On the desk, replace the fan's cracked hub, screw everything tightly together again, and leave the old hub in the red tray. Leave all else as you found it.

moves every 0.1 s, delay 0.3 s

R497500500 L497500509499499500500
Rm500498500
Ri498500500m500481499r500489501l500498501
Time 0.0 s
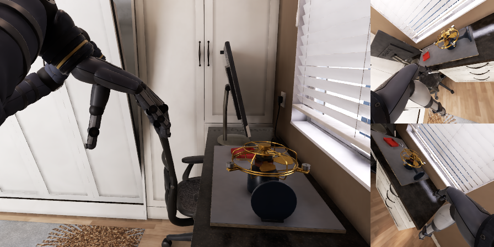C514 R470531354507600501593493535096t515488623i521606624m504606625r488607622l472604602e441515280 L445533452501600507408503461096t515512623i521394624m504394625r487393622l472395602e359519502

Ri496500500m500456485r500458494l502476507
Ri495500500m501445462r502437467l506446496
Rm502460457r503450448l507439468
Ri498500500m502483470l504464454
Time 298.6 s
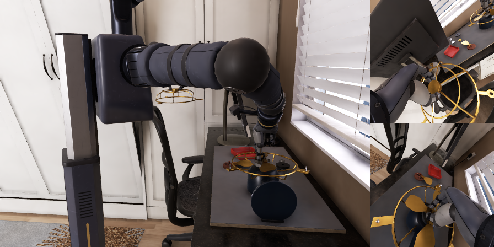C514 R556579455500600500516500599002t515533624i516557625m507545563r490543556l478542551e513504362 L483533587500600500400500508033t515476624i523429626m507428625r490457556l478458551e375502602

hold
hold
hold
hold
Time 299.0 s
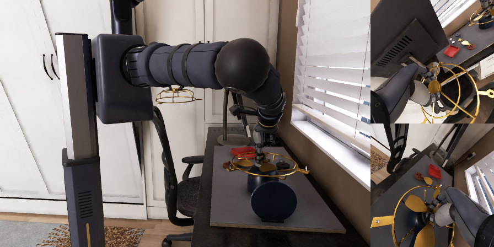C514 R556579456500600500516500599002t515533624i516557625m507545563r490543556l478542551e513504362 L483533587500600500400500508033t515476624i523429626m507428625r490457556l478458551e375502602

hold
R497500499t503513496
hold
hold
hold
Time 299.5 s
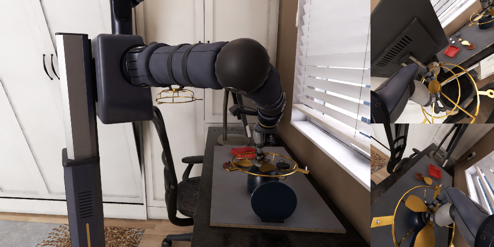C514 R556579456500600500516500599002t515533624i516557625m507545563r490543556l478542551e513504362 L483533587500600500400500508033t515476624i523429626m507428625r490457556l478458551e375502602

R497503498
R496505498
R496505498
R497505499
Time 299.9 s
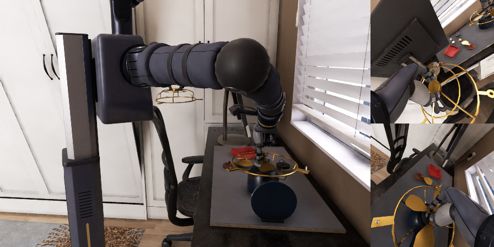C514 R556579456500600500516500599003t516533624i516557625m507545563r490543556l478542551e513504362 L483533587500600500400500508033t515476624i523429626m507428625r490457556l478458551e375502602

hold
hold
hold
Rt501510498i502489496
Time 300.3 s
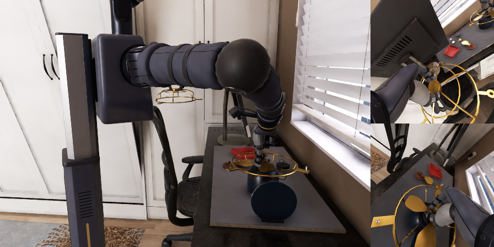C514 R556581456500600500516500599003t516533624i516557625m507545563r490543556l478542551e513504362 L483533587500600500400500508033t515476624i523429626m507428625r490457556l478458551e375502602

Rt500503499i500496499
Rt500499500i500501500
Rt501498500i500502500
Rt501497500i500503500
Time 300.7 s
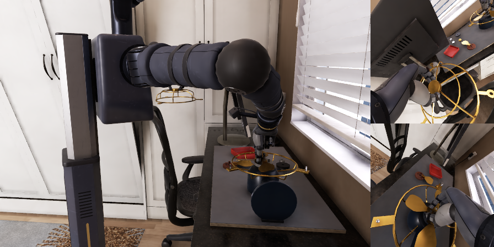C514 R556581456500600500516500599003t515533624i516557625m507545563r490543556l478542551e514504362 L483533587500600500400500508033t515476624i523429626m507428625r490457556l478458551e375502602

Rt500496500i499504500
Rt500494500i499510500m500499505r500500503l500498504
Rt499497500i499508500m500499504r500499504l500499503
Ri500505500m499499507r500498507l501498506
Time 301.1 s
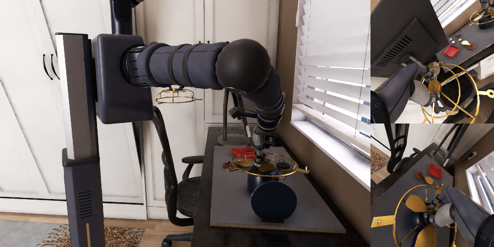C514 R555581456500600500516500599007t516530624i516560625m507545563r490543556l478542551e514504362 L483533587500600500400500508033t515476624i523429626m507428625r490457556l478458551e375502602

Rm499500504r500499504l501499503
Rm500501504r500501503l500500503
Rm500500502r500500502l500500502
R497500499m500500502r500500502l501499502
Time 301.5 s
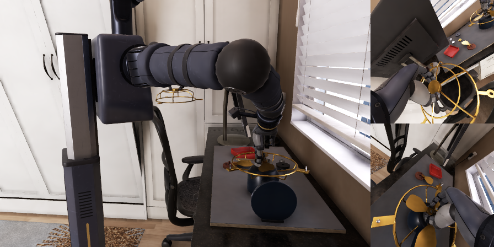C514 R555581456500600500516500599015t515526624i515568626m506544569r490541562l478540556e513504362 L483533587500600500400500508033t515476624i523429626m507428625r490457556l478458551e375502602

R497496499m500500502l501499502
R498490498m500500502r500499501e517494515
R497484499m500500502r500499501e515492512
R497481500r500499501e517494514
R496481507500499500500e522492518
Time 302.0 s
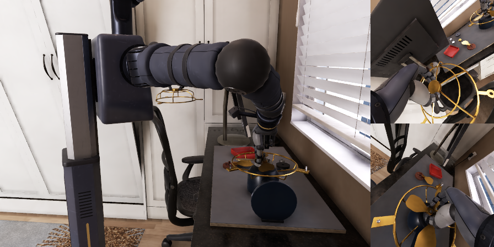C514 R555580456500600500516500599015t515526624i515569626m506544572r490541565l479539559e513504362 L483533587500600500400500508033t515476624i523429626m507428625r490457556l478458551e375502602

R494482517
R492488530499498500500
R491493541499497500500
R489501548500497500500e550485554
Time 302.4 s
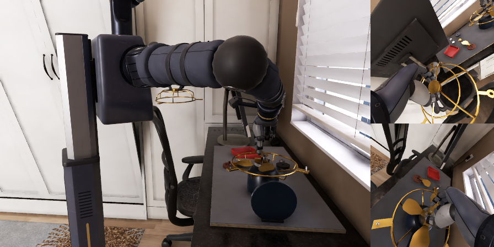C514 R555571458500600500515500599015t515526624i515569626m506544574r490540566l479539559e514502363 L483533587500600500400500508033t515476624i523429626m507428625r490457556l478458551e375502602

R488509551500497500500
R489520548500497500500
R488531543500498500500
R489539538500498500500
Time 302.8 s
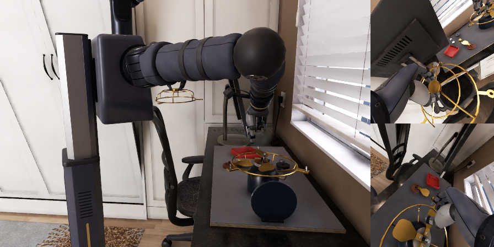C514 R552568474500600500512500599015t515526624i515569626m506544574r490540566l479539559e525497373 L483533587500600500400500508033t515476624i523429626m507428625r490457556l478458551e375503602

R489542535500498500500
R490539531500498500500
R490535526
R491528521500499499500
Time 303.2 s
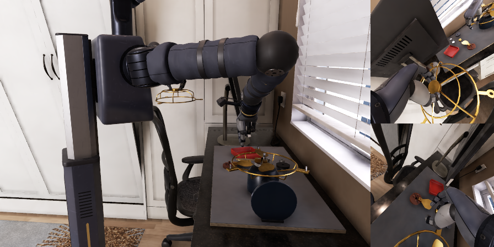C514 R548582496499600500507501600015t515526624i515569626m506544574r490540566l479539559e541500399 L483533587500600500400500508033t515476624i523429626m507428625r490457556l478458551e375503602

R492522516500499499500
R493516510500499499500
R493510505
R493505501
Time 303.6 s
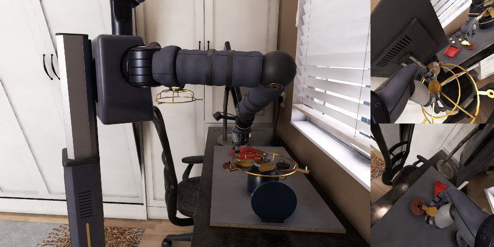C514 R546595507499600500505501600015t515526624i515569626m506544574r490540566l479539559e544509411 L483533587500600500400500508033t515476624i523429626m507428625r490457556l478458551e375503602

hold
hold
hold
hold
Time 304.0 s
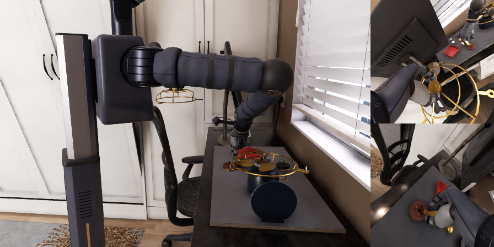C514 R546598510500600500504500600015t515526624i515569626m506544574r490540566l479539559e545511413 L483533587500600500400500508033t515476624i523429626m507428625r490457556l478458551e375503602

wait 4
R495506498499498499500
R495510499
R495514499500497499500
R495516499500496498500
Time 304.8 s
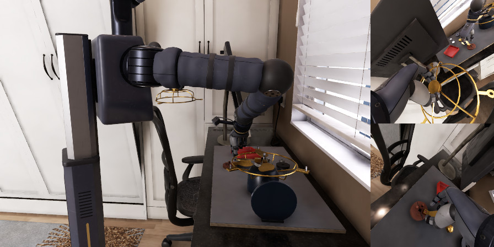C514 R546599510499600500504500600015t515526624i515569626m506544574r490540566l479539559e545511413 L483533587500600500400500508033t515476624i523429626m507428625r490457556l478458551e375503602

R496514499500496498500
R495510498
R495505498
hold
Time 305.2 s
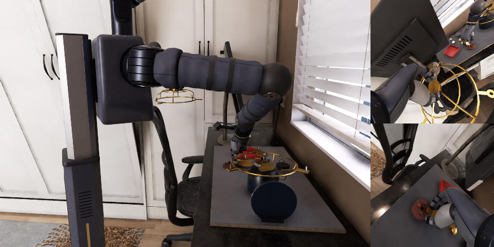C514 R546604510500600500500500600015t515526624i515569626m506544574r490540566l479539559e545513414 L483533587500600500400500508033t515476624i523429626m507428625r490457556l478458551e375503602

hold
Rt500504500i500495500
hold
Rt500504500i500495500
Rt500504500i500494500
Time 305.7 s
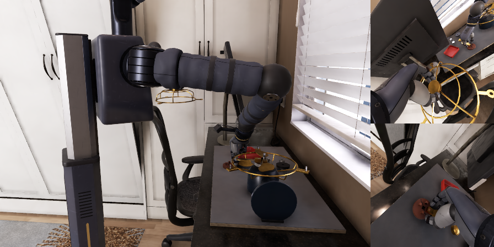C514 R546605510499600500500500600015t515526624i515568626m506544574r490540566l479539559e545514415 L483533587500600500400500508033t515476624i523429626m507428625r490457556l478458551e375503602

Ri500494500
Rt500504500i501494500
Rt500504500i501494500
Rt500502499i501496498
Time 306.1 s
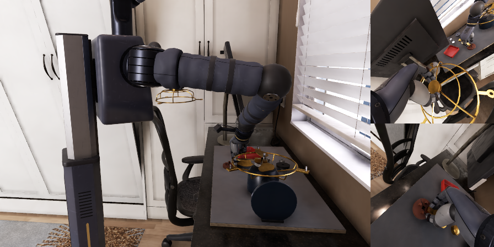C514 R546605510499600500500500600006t515532624i515561626m506544574r490540566l479539559e545514415 L483533587500600500400500508033t515476624i523429626m507428625r490457556l478458551e375503602

Rt500508497i501491496m500500498r500500498l500501499
Rt501513495i502487494m500500497r500500497l501500497
Rt501514495i502487495m500500497r500500497l501500497
Rm500500497r500500497l501500497
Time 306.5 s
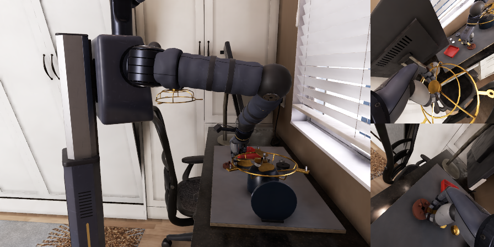C514 R546605510499600500500500600003t515532624i516558626m506544574r490540566l479539559e545514415 L483533587500600500400500508033t515476624i523429626m507428625r490457556l478458551e375503602

Rm500500497r500500497
Rm500500497r500500497l500500498
Rm500500497r500500497l500500498
hold
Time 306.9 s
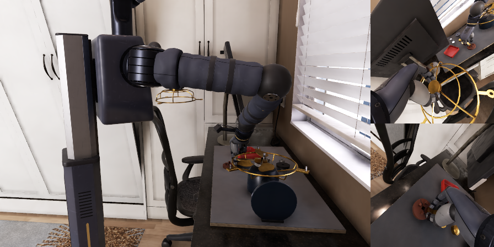C514 R546605510499600500500500600002t515533624i516557625m506544570r490540562l479539556e545514415 L483533587500600500400500508033t515476624i523429626m507428625r490457556l478458551e375503602

Rt502513496m500500497r500501498l500501498
hold
R495500498m500500497r500501498l500501498
R495497498
R494492498
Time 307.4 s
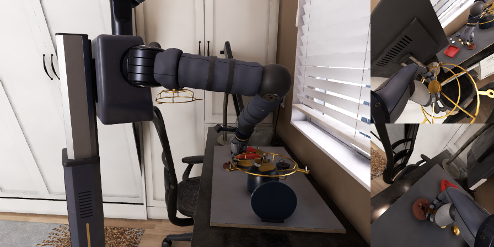C514 R546605510499600500500500600002t515533624i516557625m507544566r490540558l479540553e545514415 L483533587500600500400500508033t515476624i523429626m507428625r490457556l478458551e375503602

R494488499499499498500m500501499r499501499l500501499
R495487499
R495489498
R495494498r500502500
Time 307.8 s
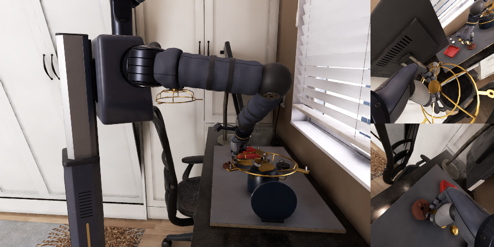C514 R546603510499600500500500600002t515533624i516557625m507544563r491541557l478541551e545512414 L483533587500600500400500508033t515476624i523429626m507428625r490457556l478458551e375503602

R495498499
hold
hold
R495496498
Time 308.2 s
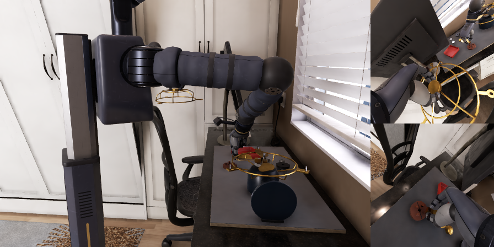C514 R546598510500600500499500600003t515533624i516557625m507545563r490543556l478542551e545509413 L483533587500600500400500508033t515476624i523429626m507428625r490457556l478458551e375503602

R495490497499501500500e502495510
R496480494e501490504
R498470492500501500500e500486499 Le526500513
R499460489500501500500e499480496
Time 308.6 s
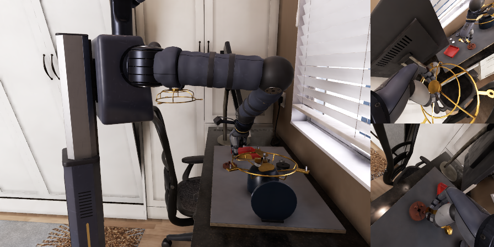C514 R546596510500600500499500600003t515533624i516557625m507545563r490543556l478541551e545507413 L483533587500600500400500508033t515476624i523429626m507428625r490457556l478458551e375503602

R500454487e497480492 Le527504514
R502453484499502499500e495484488
R503460479e494491485
R508471470500503500500e492497479
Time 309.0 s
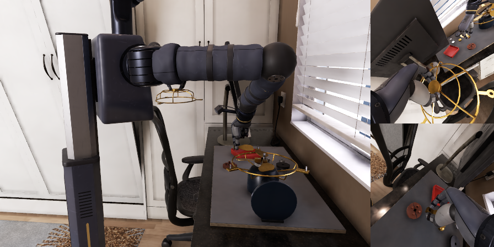C514 R548581506499600500501500600003t515533624i516557625m507545563r490543556l478541551e543496406 L483533587500600500400500508033t515476624i523429626m507428625r490457556l478458551e375502602

R511485459500504500500e489505473
R513496451499504500500e487511471
R514503449499504500500e487515474
R515508449499504500500e487516477
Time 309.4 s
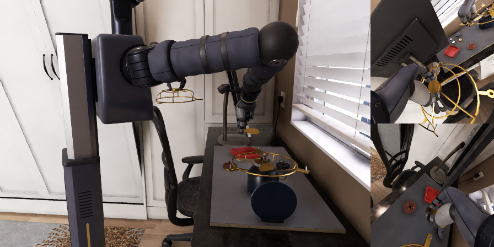C514 R550566498500600500504500600003t515533624i516557625m507545563r490543556l478541551e538492395 L483533588500600500400500508033t515476624i523429626m507428625r490457556l478458551e375503602

R514512450499504500500e489513484
R513512454499503500500
R511511459499503499500
R508509467499503499500
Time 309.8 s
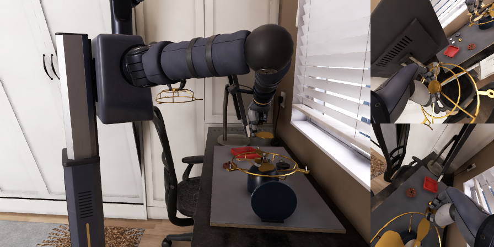C514 R557566477499600500510500600003t515533624i516557625m507545563r490543556l478541551e528497376 L483533587500600500400500508033t515476624i523429626m507428625r490457556l478458551e375502602

R505507475
R503505483500501500500
R502503490
R500501495
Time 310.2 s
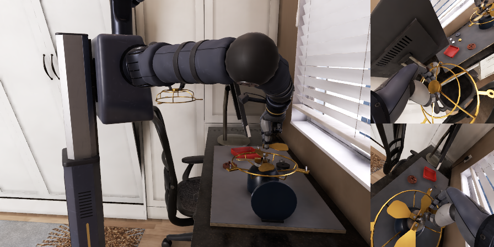C514 R564571458500600500515500599003t515533624i516557625m507545563r490543556l478541551e516502365 L483533587500600500400500508033t515476624i523429626m507428625r490457556l478458551e375503602

R498501498499500500500
hold
R497500499
hold
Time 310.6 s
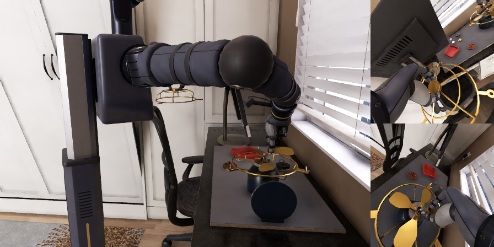C514 R565572454500600501516499599003t515533624i516557625m507545563r490543556l478541551e515503363 L483533587500600500400500508033t515476624i523429626m507428625r490457556l478458551e375503602

hold
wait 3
R497506499
R496512499500499500500
R496513498
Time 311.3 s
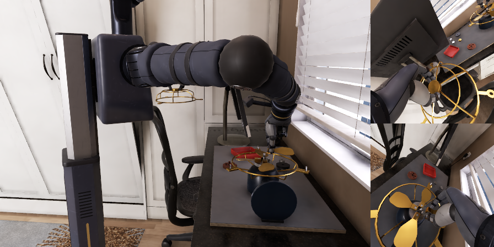C514 R565572454500600500516500599003t515533624i516557625m507545563r490543556l478541551e515502363 L483533587500600500400500508033t515476624i523429626m507428625r490457556l478458551e375503602

R497510499500499500500
R497507498
hold
R498501498
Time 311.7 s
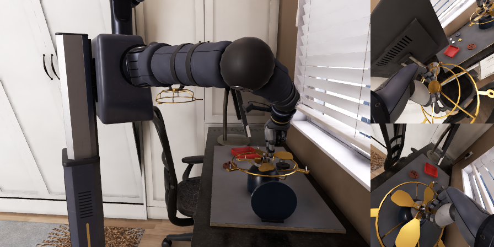C514 R565577454500600500514500599003t515533624i516557625m507545563r490543556l478541551e516503364 L483533587500600500400500508033t515476624i523429626m507428625r490457556l478458551e375503602

R499501499
R498501500
hold
R497501500
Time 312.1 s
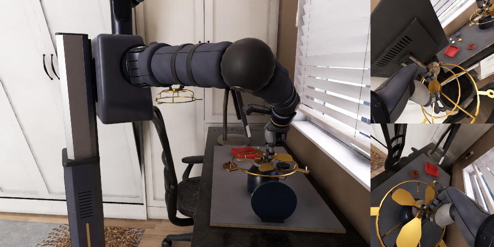C514 R565578454500600500514500599003t515533624i516557625m507545563r490543556l478541551e516504364 L483533587500600500400500508033t515476624i523429626m507428625r490457556l478458551e375503602

R496501499
R496501498
R497502497
hold
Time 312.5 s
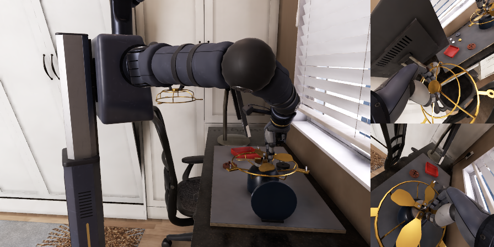C514 R565578455500600500514500599003t515533624i516557625m507545563r490543556l478541551e516504365 L483533587500600500400500508033t515476624i523429626m507428625r490457556l478458551e375503602

R498502498
R499501499
hold
R497501499
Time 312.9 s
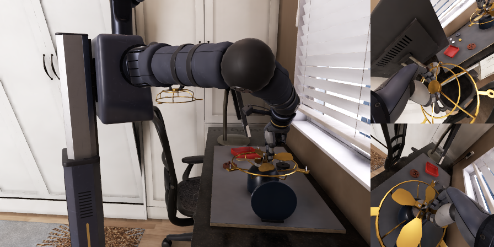C514 R565578454500600500514500599003t515533624i516557625m507545563r490543556l478541551e516504364 L483533587500600500400500508033t515476624i523429626m507428625r490457556l478458551e375503602

hold
hold
R497500499
hold
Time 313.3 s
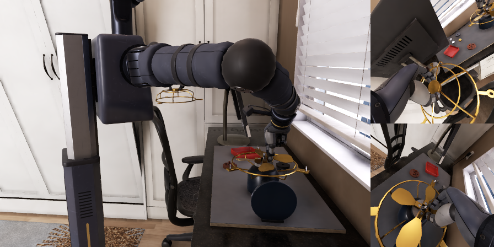C514 R565579454500600500514500599003t515533624i516557625m507545563r490543556l478541551e516504365 L483533587500600500400500508033t515476624i523429626m507428625r490457556l478458551e375503602

hold
R497502499
R497504499
R497505499
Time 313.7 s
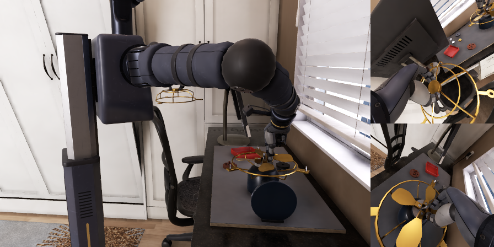C514 R565579454500600500514500599003t515533624i516557625m507545563r490543556l478541551e516504365 L483533587500600500400500508033t515476624i523429626m507428625r490457556l478458551e375503602

R497504499t503514496i502488496
R497503499
hold
hold
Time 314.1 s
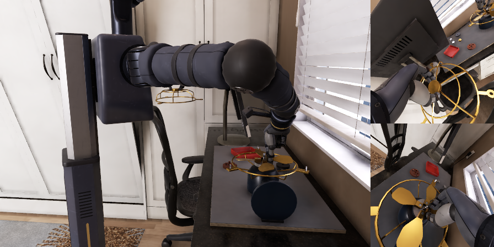C514 R565580454500600500514500599003t515533624i516557625m507545563r490543556l478541551e517504365 L483533587500600500400500508033t515476624i523429626m507428625r490457556l478458551e375503602

Rt502510497i501490497
Rt501503499i501497499
Rt500499500i500501500
Rt500498500i500502500
Rt500497500i499503500
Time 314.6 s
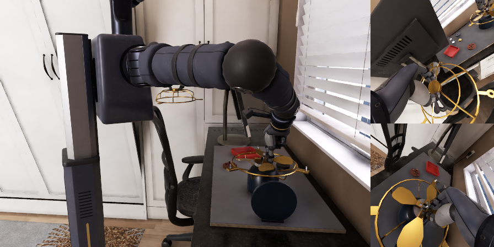C514 R565581454500600500514500599003t515534624i516558625m507545563r490543556l478541551e517504365 L483533587500600500400500508033t515476624i523429626m507428625r490457556l478458551e375503602

Rt500496500i499505500
Rt500488500i499516500m500498503r500498503l500499503
Rt500481500i500527499m500499504r500499503
Rt500478500i500533497m500499507r500498506l501498506
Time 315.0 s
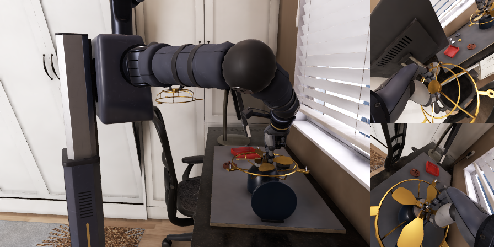C514 R565581455500600500514500599006t515531624i516559625m507545563r490543556l478541551e517504365 L483533587500600500400500508033t515476624i523429626m507428625r490457556l478458551e375503602

Rt500485500i500519498m500500506r500499503l501499503
Rt500493500i500503500m499500506r500500502
Ri500495502m499500504r500500502l500500502
Ri500495502m500500503
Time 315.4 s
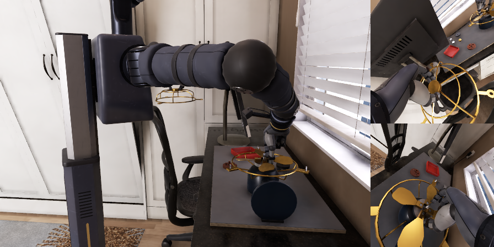C514 R565581455500600500514500599042t515510624i515591624m507544569r490541561l478539555e517504365 L483533587500600500400500508033t515476624i523429626m507428625r490457556l478458551e375503602

Rt501499500r500500502
Rr500500502l500500502
hold
R498499498t501499500
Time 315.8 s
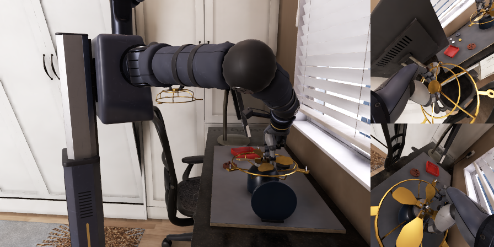C514 R565581455500600500514500599045t514506624i515589625m506544574r490541563l478539557e517504365 L483533587500600500400500508033t515476624i523429626m507428625r490457556l478458551e375503602

R498495498r500499501
R497490499l501500500e518494516 Le526501513
R497485499
R499481500
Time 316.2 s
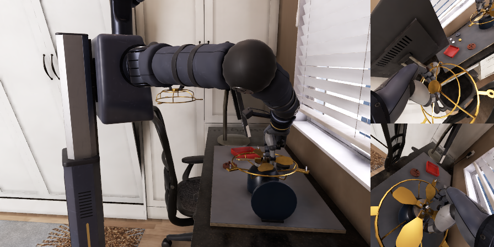C514 R565580454500600500514500599045t515506624i515588626m506544574r490541565l478539559e517504365 L483533587500600500400500508033t515476624i523429626m507428625r490457556l478458551e375503602

R503484506499499500500t499500500
R508488514
R514492524500498500500
R519494533500497500500
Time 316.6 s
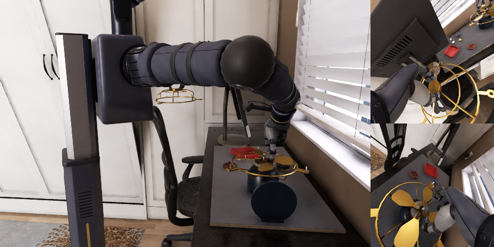C514 R565574455500600500514500599045t516505624i515588626m506544574r490540566l479539559e516502364 L483533587500600500400500508033t515476624i523429626m507428625r490457556l478458551e375503602

R524498540500496500500
R526504542500496500500e546500564
R524516540500496500500
R523526536499497499500
